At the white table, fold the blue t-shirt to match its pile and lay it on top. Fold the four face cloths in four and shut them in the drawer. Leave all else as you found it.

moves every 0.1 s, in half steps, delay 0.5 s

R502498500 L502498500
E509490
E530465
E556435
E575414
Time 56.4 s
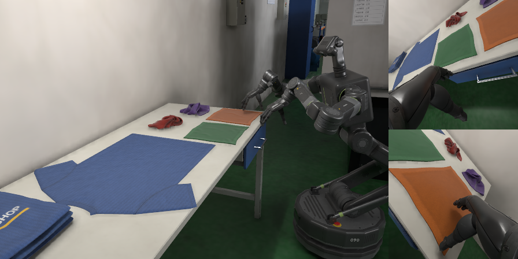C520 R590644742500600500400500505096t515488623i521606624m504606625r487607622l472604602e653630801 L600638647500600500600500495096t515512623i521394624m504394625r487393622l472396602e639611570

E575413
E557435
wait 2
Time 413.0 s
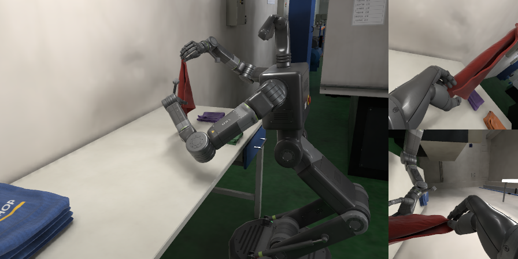C520 R487556669419548466511455411000t516539624i522552626m505551625r487547621l473549610e581586725 L482608652560534573577500437031t515476625i521430625m504430626r487429622l472427609e503623535

hold
hold
hold
hold
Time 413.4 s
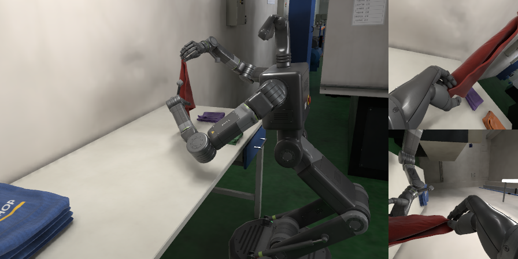C520 R487556669419548466511455411000t516539624i522552626m505551625r487547621l473549610e581586725 L487611657560534573577500437031t515476625i521430625m504430626r487429622l472427609e504625538

hold
hold
hold
hold
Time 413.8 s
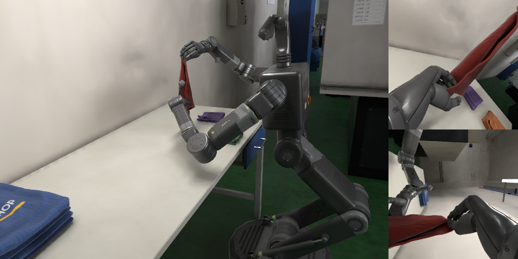C520 R487556669419548466511455411000t516539624i522552626m505551625r487547621l473549610e581586725 L488611658560534573577500437031t515476625i521430625m504430626r487429622l472427609e504625538

hold
hold
hold
hold
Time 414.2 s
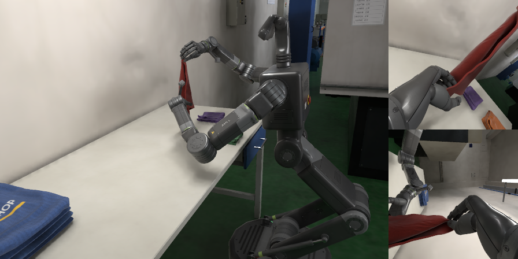C520 R487556669419548466511455411000t516539624i522552626m505551625r487547621l473549610e581586725 L488611658560534573577500437031t515476625i521430625m504430626r487429622l472427609e504625538

hold
hold
hold
hold
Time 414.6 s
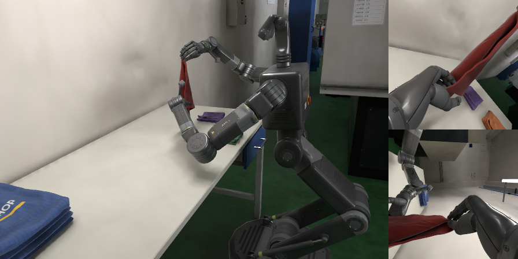C520 R487556669419548466511455411000t516539624i522552626m505551625r487547621l473549610e581586725 L488611658560534573577500437031t515476625i521430625m504430626r487429622l472427609e504625538

hold
hold
hold
hold
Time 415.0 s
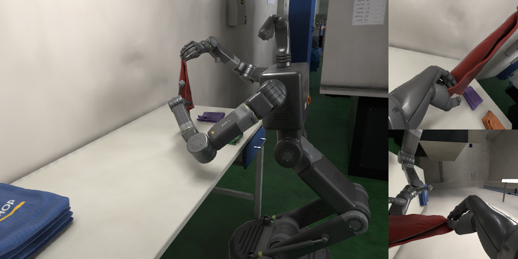C520 R487556669419548466511455411000t516539624i522552626m505551625r487547621l473549610e581586725 L488611658560534573577500437031t515476625i521430625m504430626r487429622l472427609e504625538

hold
hold
hold
hold
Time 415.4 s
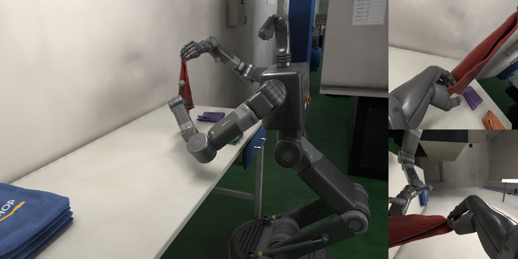C520 R487556669419548466511455411000t516539624i522552626m505551625r487547621l473549610e581586725 L488611658560534573577500437031t515476625i521430625m504430626r487429622l472427609e504625538

hold
L504496500t500496500i500501501m500503500r500503500l500502500
L505496502t500494500i500503501m500506500r500506500l500505500
Lt500494500i500504501l500505500
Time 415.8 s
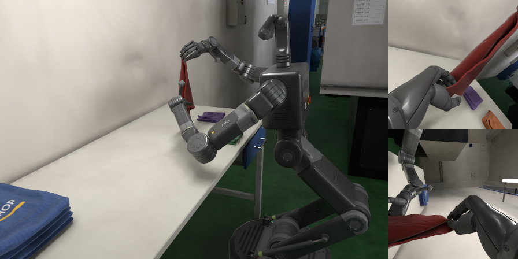C520 R487556669419548466511455411000t516539624i522552626m505551625r487547621l473549610e581586725 L488611658560534573577500437031t515476625i521430625m504430626r487429622l472427609e504625538

Lt500494500i500506500m500506500r500506500l501506500
Lt500495500i500507500m500506500r500506500l501506500
Lt500495500i500508500m500506500r500506500l500506500
Lt499495500i500507500m500506500r500506500l500505500
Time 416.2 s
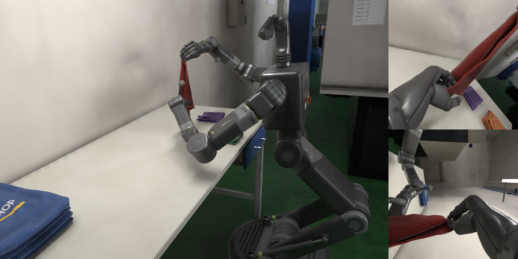C520 R487556669419548466511455411000t516539624i522552626m505551625r487547621l473549610e581586725 L488611658560534573577500437029t515475625i521431626m504431626r487431622l472428609e504625539

Lt499495499i500508499m500506499r500506500l500506500
Lt500494499i500508499m500506499r500506500l500506500
Lt500495500i500507500m500506500r501506499l500506500
Li500506499r501506499l500506500
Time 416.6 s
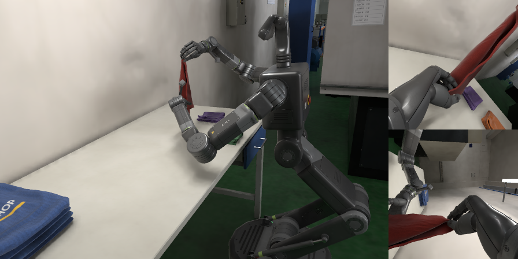C520 R487556669419548466511455411000t516539624i522552626m505551625r487547621l473549610e581586725 L488611658560534573577500437014t516468625i521438626m504439626r487439622l473436609e504625539

Li500507499m500506500r500506500l500506500
Lt500494499i500504499m500502499l500505500
Lt502478492i498512495m501506496
Lt504462482i497520491m501510494
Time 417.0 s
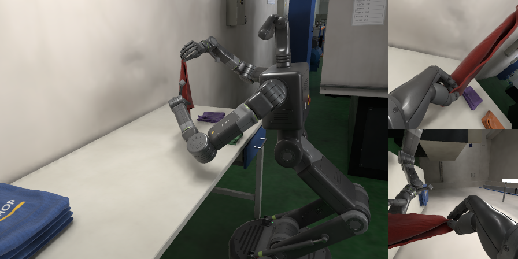C520 R487556669419548466511455411000t516539624i522552626m505551625r487547621l473549610e581586725 L488611658560534573577500437003t515463624i521446626m504445625r487445622l472442610e504625539

Lt506454474i497526487m501514493
hold
hold
hold
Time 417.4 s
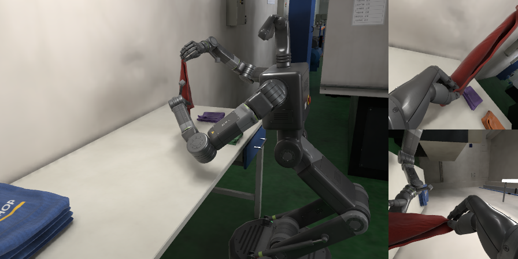C520 R487556669419548466511455411000t516539624i522552626m505551625r487547621l473549610e581586725 L488611658560534573577500437001t515465626i522448626m504448626r487452622l472450610e504625539

hold
hold
hold
hold
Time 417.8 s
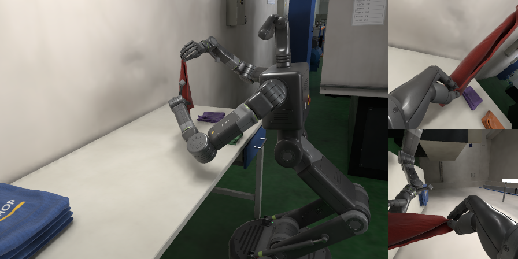C520 R487556669419548466511455411000t516539624i522552626m505551625r487547621l473549610e581586725 L488611658560534573577500437000t516462626i521447626m507449626r487453622l472451610e504625539

hold
hold
hold
hold
